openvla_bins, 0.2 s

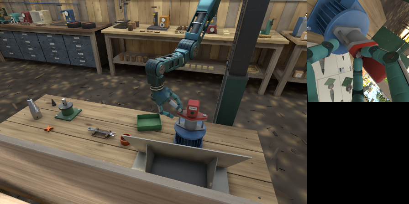R 120 41 809, 71 61 36, 71 -56 -43, 34, tips 0 -47 153, 13 8 153, -12 7 152. Base. Camera 692, -1 -83 -56

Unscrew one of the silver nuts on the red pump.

128 129 126 128 80 95 33 128 128 128 131 130 130 127 129 129 128 128 128
